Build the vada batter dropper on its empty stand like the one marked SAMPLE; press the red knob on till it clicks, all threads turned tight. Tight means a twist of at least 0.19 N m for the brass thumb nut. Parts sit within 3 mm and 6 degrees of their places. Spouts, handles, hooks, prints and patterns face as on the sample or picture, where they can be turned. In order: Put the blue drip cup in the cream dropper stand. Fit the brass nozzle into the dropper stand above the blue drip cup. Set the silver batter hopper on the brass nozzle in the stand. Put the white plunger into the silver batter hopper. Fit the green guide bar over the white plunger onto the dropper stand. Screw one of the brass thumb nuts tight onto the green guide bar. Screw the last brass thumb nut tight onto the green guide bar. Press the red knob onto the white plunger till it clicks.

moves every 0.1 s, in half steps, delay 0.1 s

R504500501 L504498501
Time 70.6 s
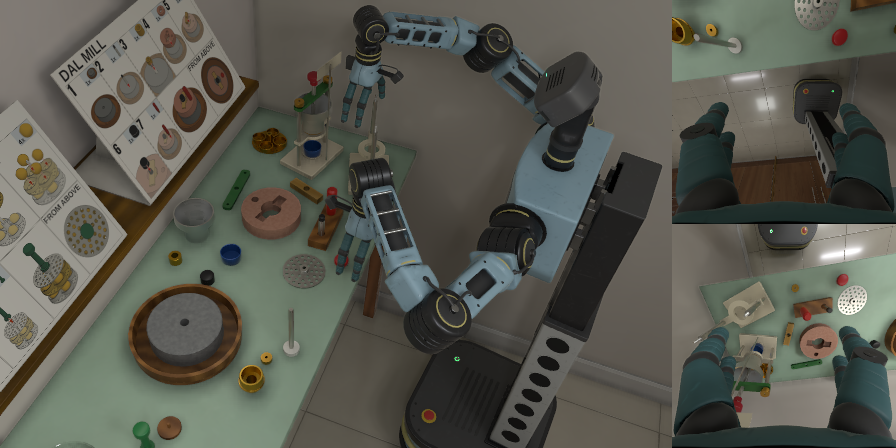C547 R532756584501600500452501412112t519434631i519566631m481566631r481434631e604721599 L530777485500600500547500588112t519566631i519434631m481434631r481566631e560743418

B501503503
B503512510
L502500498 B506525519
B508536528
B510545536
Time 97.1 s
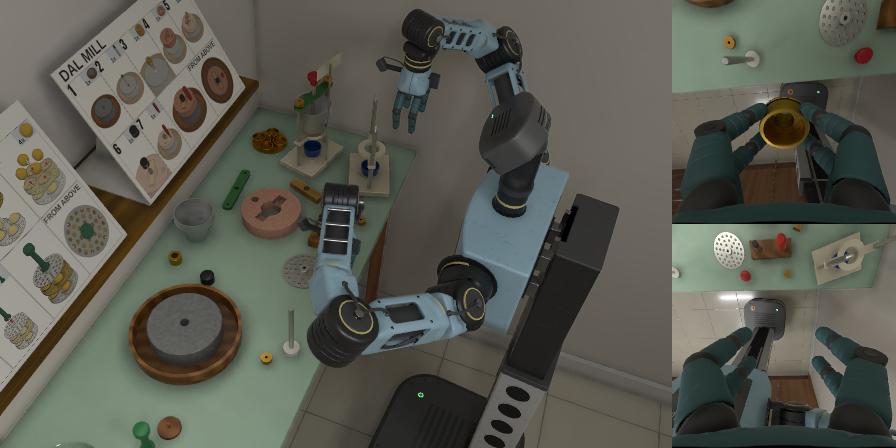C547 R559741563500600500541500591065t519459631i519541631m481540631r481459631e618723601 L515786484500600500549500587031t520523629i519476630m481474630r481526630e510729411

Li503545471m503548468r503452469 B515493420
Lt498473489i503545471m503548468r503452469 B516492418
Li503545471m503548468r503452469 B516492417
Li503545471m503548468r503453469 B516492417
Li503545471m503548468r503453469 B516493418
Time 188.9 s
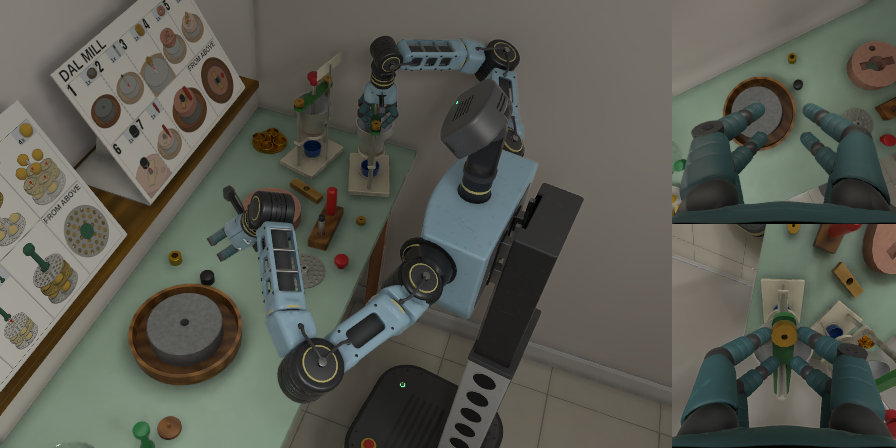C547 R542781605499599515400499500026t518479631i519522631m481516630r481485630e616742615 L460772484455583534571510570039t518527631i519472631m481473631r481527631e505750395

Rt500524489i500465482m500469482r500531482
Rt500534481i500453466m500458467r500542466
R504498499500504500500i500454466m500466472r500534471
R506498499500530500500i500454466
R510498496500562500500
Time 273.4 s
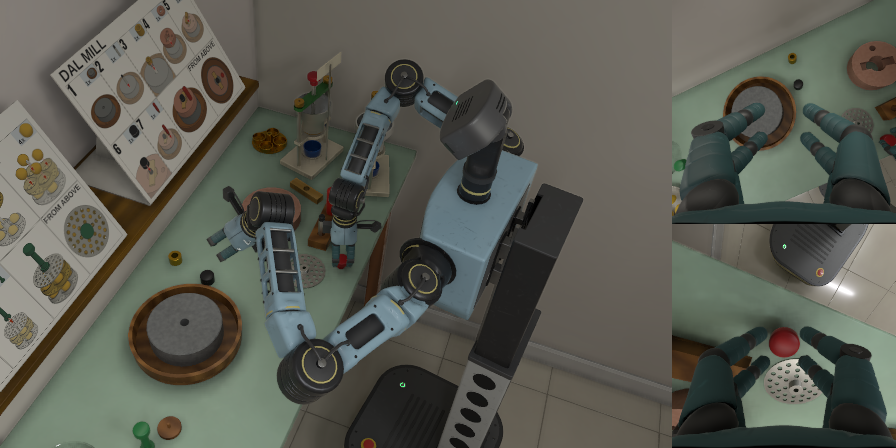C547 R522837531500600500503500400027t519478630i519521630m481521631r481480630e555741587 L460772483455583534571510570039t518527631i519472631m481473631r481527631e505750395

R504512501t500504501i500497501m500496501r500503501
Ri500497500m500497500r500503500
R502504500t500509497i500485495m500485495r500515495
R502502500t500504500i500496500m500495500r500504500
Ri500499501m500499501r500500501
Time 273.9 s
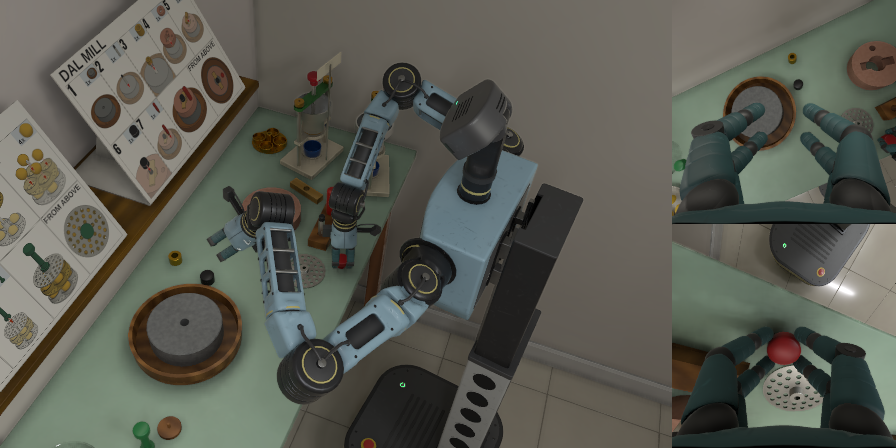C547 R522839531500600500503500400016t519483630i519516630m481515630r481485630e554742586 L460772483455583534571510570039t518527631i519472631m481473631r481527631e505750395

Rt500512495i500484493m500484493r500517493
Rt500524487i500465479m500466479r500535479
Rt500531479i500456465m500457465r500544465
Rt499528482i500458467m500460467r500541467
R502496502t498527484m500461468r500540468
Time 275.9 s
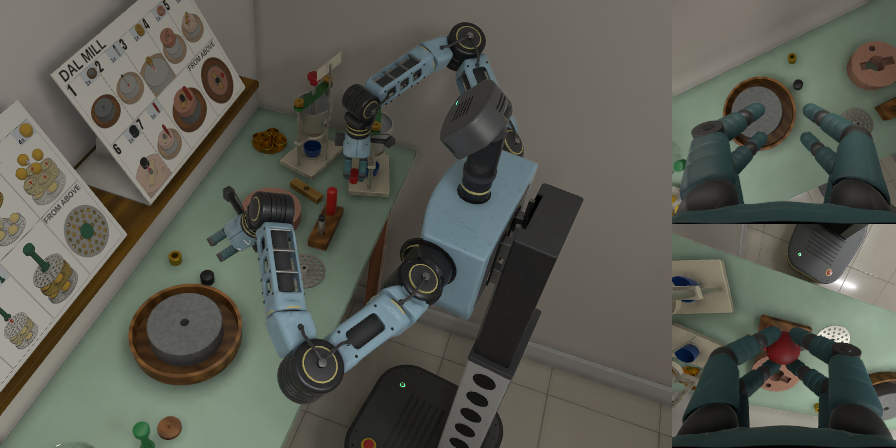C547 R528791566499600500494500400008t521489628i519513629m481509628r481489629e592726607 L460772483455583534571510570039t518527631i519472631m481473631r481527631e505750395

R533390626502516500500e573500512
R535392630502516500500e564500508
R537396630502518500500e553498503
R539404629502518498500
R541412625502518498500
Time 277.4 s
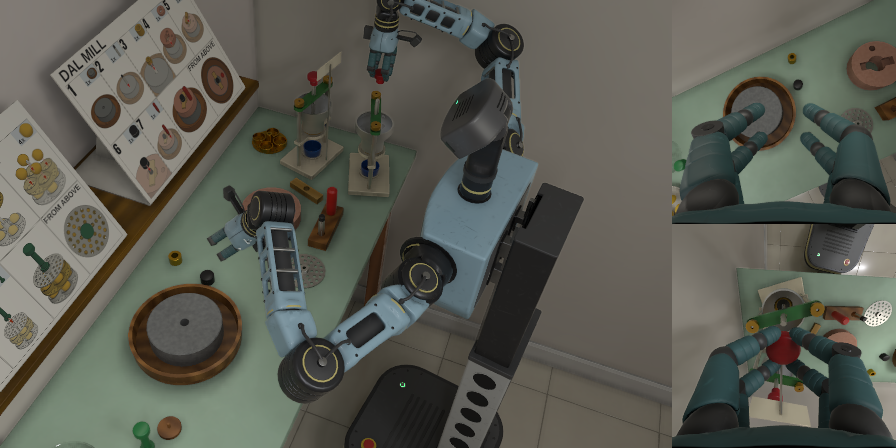C547 R543754618500600500471500404008t521489628i519513629m481509628r481489629e614728611 L460772484455583534571510570039t518527631i519472631m481473631r481527631e505749395

hold
hold
R502498498
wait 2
R502518498
R502538498
R502556498
R502560498
R502552500500500500500
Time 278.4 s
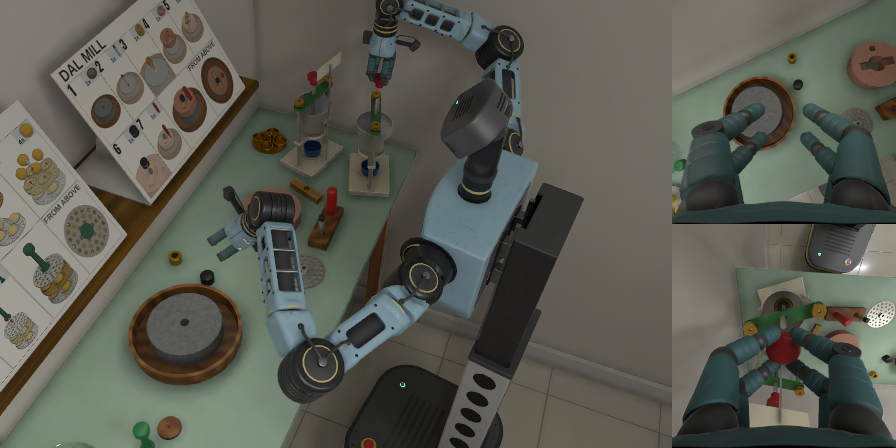C547 R543760617500600500471500404008t521489628i519513629m481509628r481489629e615731612 L460772484455583534571510570039t518527631i519472631m481473631r481527631e505749395

R502542500
R502532498e506506501
R504528497
R504526497
R504524499
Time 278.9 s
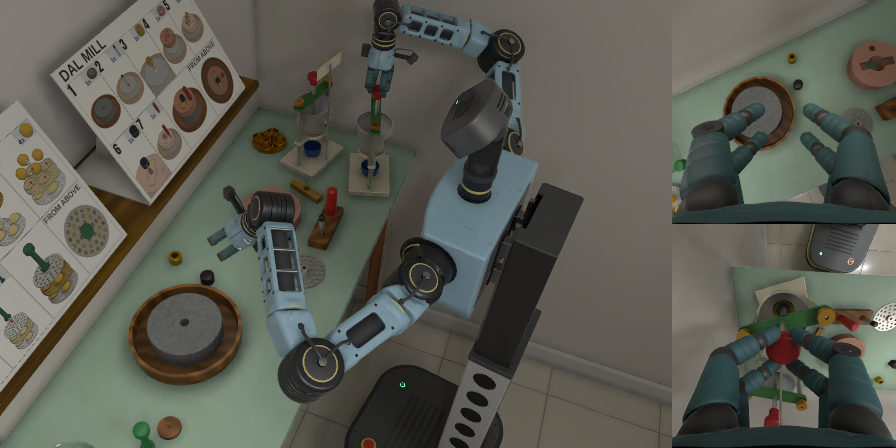C547 R543768617500600500471500404008t521489628i519513629m481509628r481489629e617734612 L460772484455583534571510570039t518527631i519472631m481473631r481527631e505750395

R502518500
hold
hold
hold
hold
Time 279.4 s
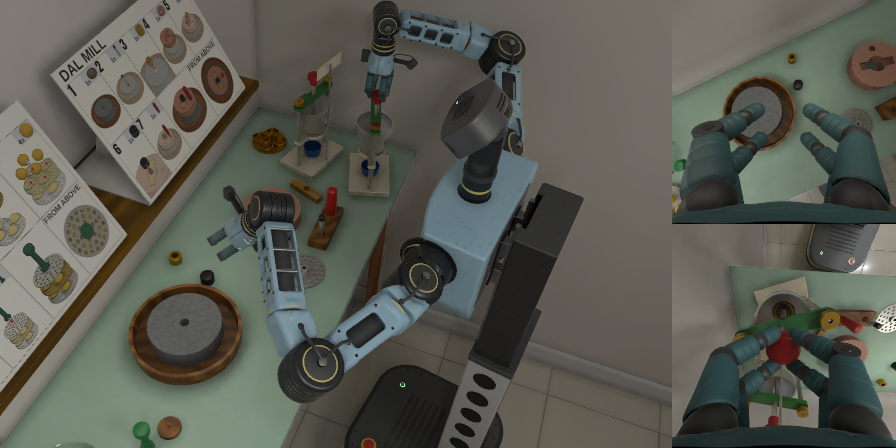C547 R543771617500600500471500404008t521489628i519513629m481509628r481489629e617734613 L460772484455583534571510570039t518527631i519472631m481473631r481527631e505750395

R502506498
R502512500
R502516500
R502520500
R502524500
R502524502
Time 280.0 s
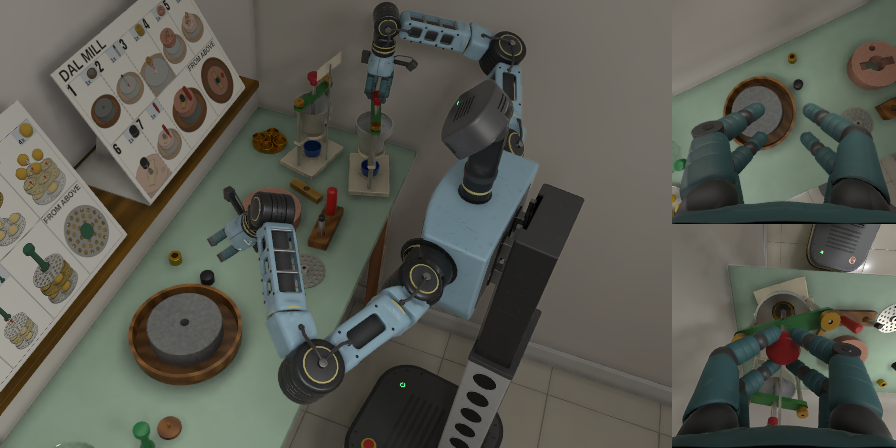C547 R543771617500600500471500404007t521489628i519513629m481509628r481489629e617735613 L460771483455583534571510570039t518527631i519472631m481473631r481527631e505750395

R502524502
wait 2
R503514504
R503504504
R503496504
R502488502
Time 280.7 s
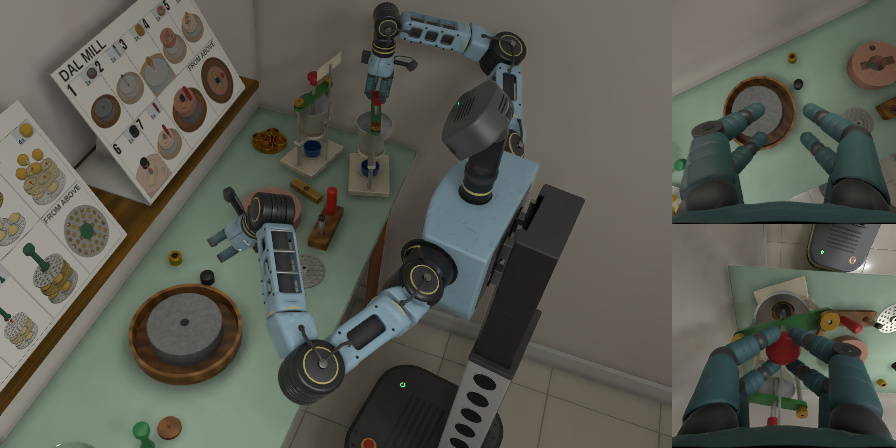C547 R543771617500600500471500404007t521489628i519513629m481509628r481489629e617735613 L460772483455583534571510570039t518527631i519472631m481473631r481527631e505750395

R502484500
R504480497
hold
hold
hold
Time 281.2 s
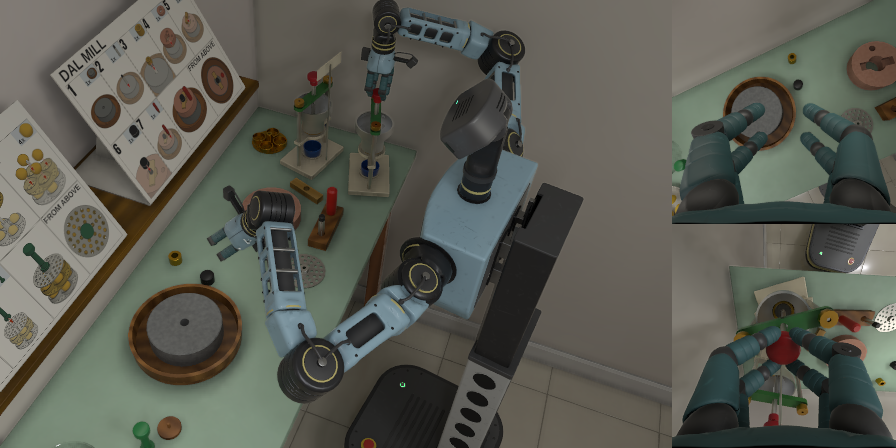C547 R543769617500600500471500404007t521489628i519513629m481509628r481489629e617734613 L460771484455583534571510570039t518527631i519472631m481473631r481527631e505750395

hold
R502512500
R504522499i500459468r500538469
R504524499t498517491i500469480m500472481r500529481
Rt498500500i500492496m500496497r500506497
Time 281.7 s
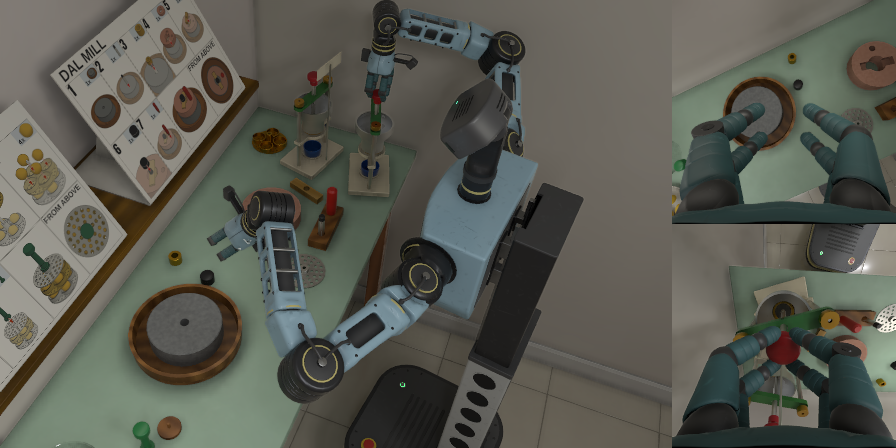C547 R543771617500600500471500404008t521489628i519513629m481509628r481489629e617735613 L460771484455583534571510570039t518527631i519472631m481473631r481527631e505750395

Rt498486503i500511501m500515502r500487502
R502510500t498484503i500514501m500518502r500484502
Rt498483503i500516502m500520503r500482503
Rm500513502r500487502
Rt500498501i500504501m500504501r500496501
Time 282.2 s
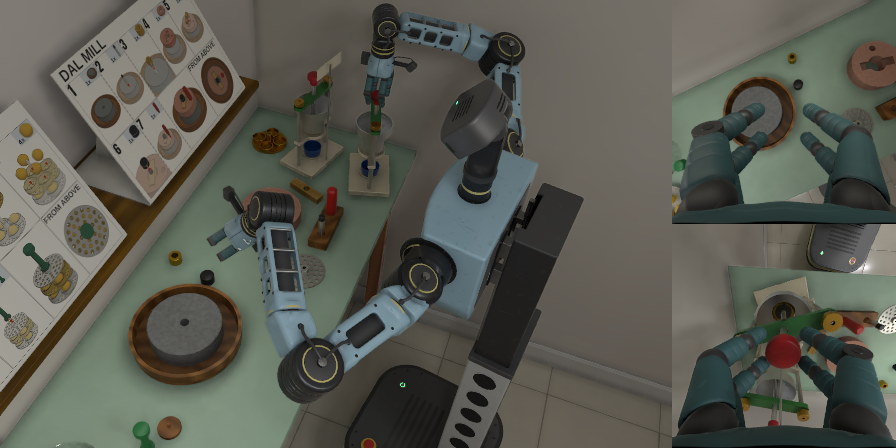C547 R543773618500600500471500404040t519471631i519528631m481528631r481472631e617736613 L460772484455583534571510570039t518527631i519472631m481473631r481527631e505750395

Rt500502500i500499500m500499500r500501500
hold
hold
R502478500
R502458498
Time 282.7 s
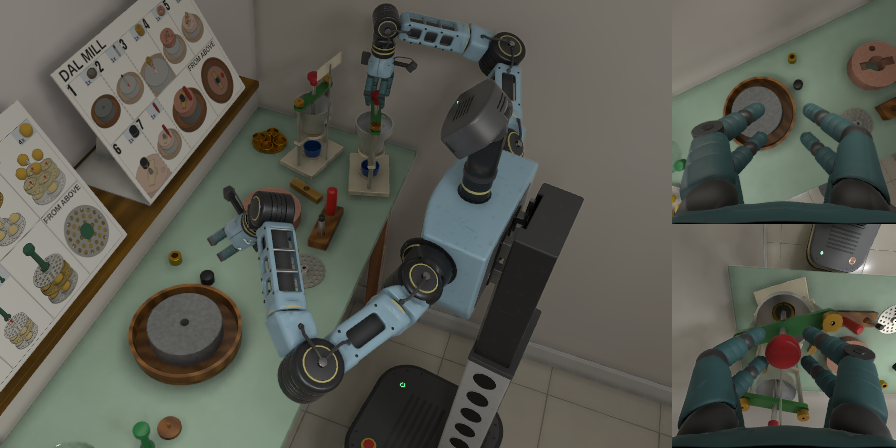C547 R543772617500600500471500404038t519473631i519527631m481527631r481473631e617735613 L460771484455583534571510570039t518527631i519472631m481473631r481527631e505750395

R501438496
R500428488e484466488
R496428466502498500500
R492432438502496500500
R486440403500494502500
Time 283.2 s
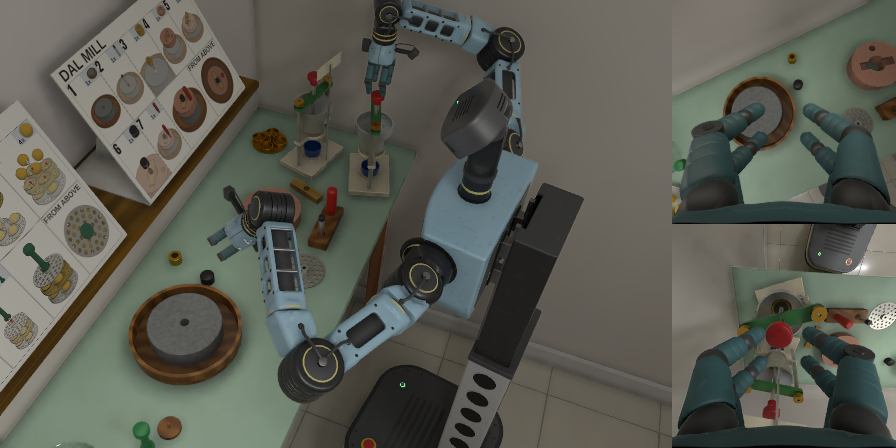C547 R543761615500600500471500404038t519473631i519527631m481527631r481473631e615731612 L460772484455583534571510570039t518527631i519472631m481473631r481527631e505750395

R481450373500492502500
R479464347500492500500e466452477
R479480331e457446471
R477500321498498498500e448446468
R479516319e441448463
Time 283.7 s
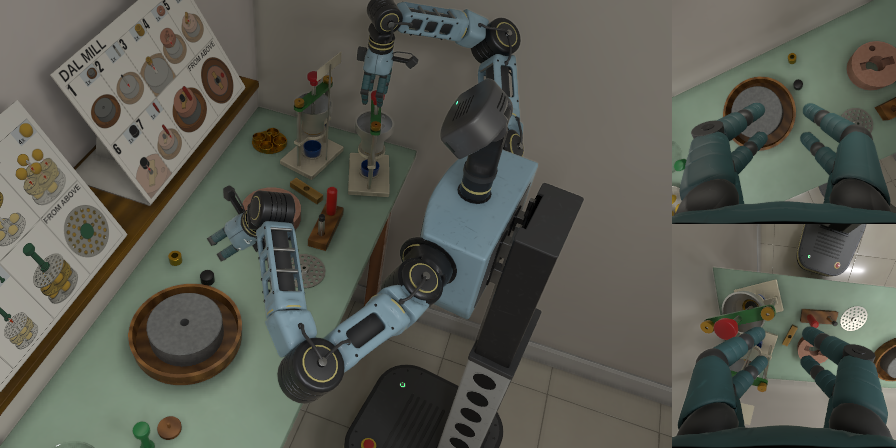C547 R537753586500600502475501403038t519473631i519527631m481527631r481473631e608720606 L460771484455583534571510570039t518527631i519472631m481473631r481527631e505750395

R479522321496498499500e434450456
R480522327496496499500
R480516341496494499500
R483510359496492501500
R485504383
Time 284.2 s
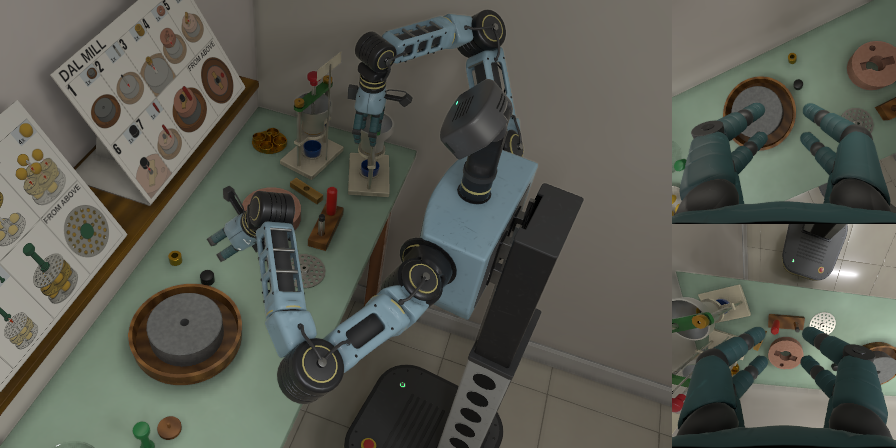C547 R533756556501600501477501403038t519473631i519527631m481527631r481473631e597712599 L460772483455583534571510570039t518527631i519472631m481473631r481527631e505750395

R489502409496494503500
R495500442
hold
R502500489498498500500
hold
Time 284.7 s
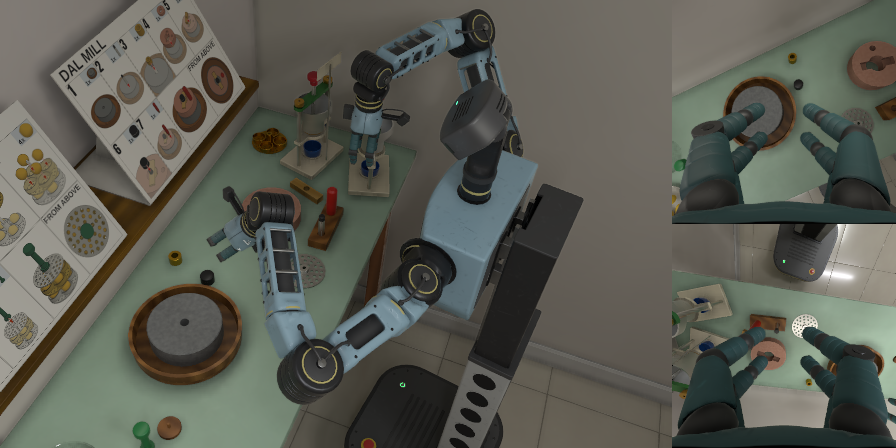C547 R531756542500600500480500402038t519473631i519527631m481527631r481473631e589708592 L460772483455583534571510570039t518527631i519472631m481473631r481527631e505750395

hold
R502500500
hold
hold
hold
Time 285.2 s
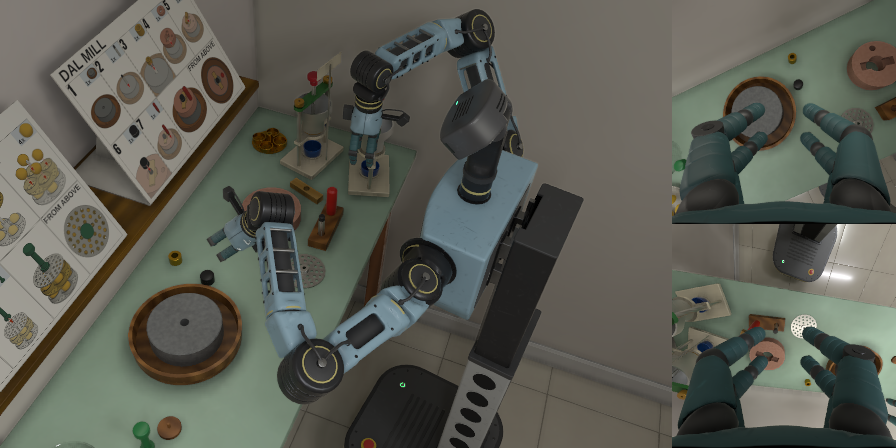C547 R531756542500600500481500402038t519473631i519527631m481527631r481473631e589708592 L460772483455583534571510570039t518527631i519472631m481473631r481527631e505750395

hold
hold
hold
hold
hold
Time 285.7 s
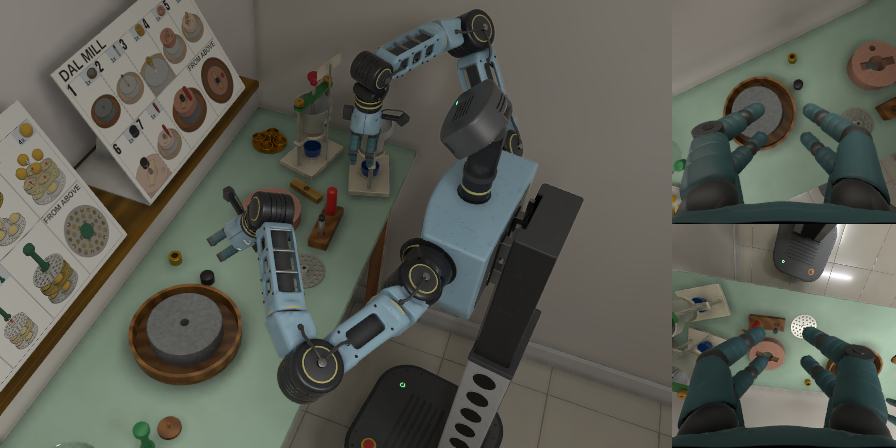C547 R531757542500600500481500402038t519473631i519527631m481527631r481473631e589708592 L460772483455583534571510570039t518527631i519472631m481473631r481527631e505750395

done
